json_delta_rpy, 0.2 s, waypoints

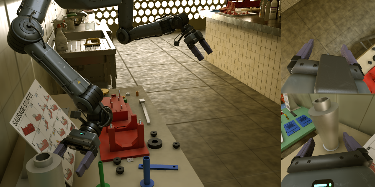R 389 -602 140, 11 -92 -37, -99 -12 0, 94. L 466 275 288, 64 6 -77, -3 -99 -10, 94. Base. Camera 976 -1061 643, -52 77 -37, 84 55 -4

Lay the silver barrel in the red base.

{"right": {"position": {"x": 1.7, "y": -18.9, "z": -10.0}}, "base": {"forward": -0.1, "left": 0.1, "turn_left": 0.0}}
